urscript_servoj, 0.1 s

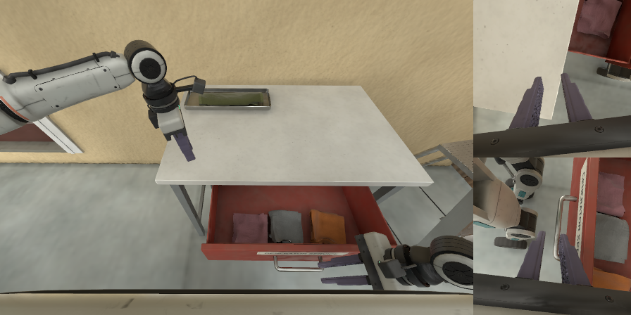R joints 23 91 -78 134 77 -30 -54, 201 -236 765, 2 50 -87, 100 -2 1, 23. L joints 83 36 -84 94 88 -88 -13, 488 142 917, 0 -10 -99, -94 -34 4, 31. Torso joints 367. Base. Head 0 52. Camera 145 0 1329, 62 0 -79, 0 -100 0
servoj([0.4101, 1.5894, -1.3572, 2.3306, 1.3358, -0.5274, -0.9428]) # right
rq_move(208) # right
servoj([1.4519, 0.6366, -1.4611, 1.6421, 1.5346, -1.5294, -0.2270]) # left
rq_move(194) # left
set_torso([0.367])
set_base([0.000, 0.000, 0.0000])
set_head([0.0016, 0.9066])

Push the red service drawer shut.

servoj([0.3635, 1.4920, -1.3864, 2.3777, 0.8298, -0.5724, -0.5284]) # right
set_base([0.000, 0.000, -0.0001])
set_head([0.0016, 0.9085])
